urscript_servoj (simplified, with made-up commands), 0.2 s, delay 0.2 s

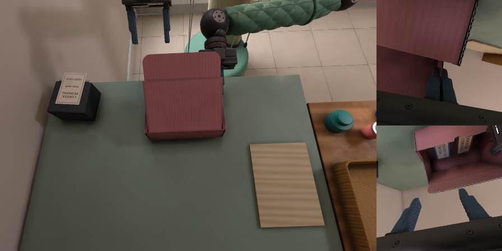R joints 10 -3 -18 119 6 -78 -5, 745 -6 229, 72 34 -61, -42 91 1, 70. L joints 13 26 -44 108 -45 -76 79, 748 195 105, 87 43 -24, -45 89 -3, 2. Torso joints 901. Base. Camera 1041 234 624, -29 -15 -95, -40 92 -2
right: servoj([0.1822, -0.0519, -0.3072, 2.0811, 0.1063, -1.3530, -0.0842])
right: rq_move(92)
left: servoj([0.2340, 0.4608, -0.7629, 1.8929, -0.7906, -1.3325, 1.3822])
left: rq_move(250)
set_torso([0.901])
set_base([0.000, 0.000, 0.0000])

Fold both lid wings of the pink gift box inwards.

right: servoj([0.3517, -0.1059, -0.3982, 1.9312, 0.0580, -1.6477, 0.0075])
left: servoj([0.2341, 0.4604, -0.7614, 1.8960, -0.7814, -1.3358, 1.3759])
left: rq_move(194)
set_base([0.000, 0.000, -0.0001])
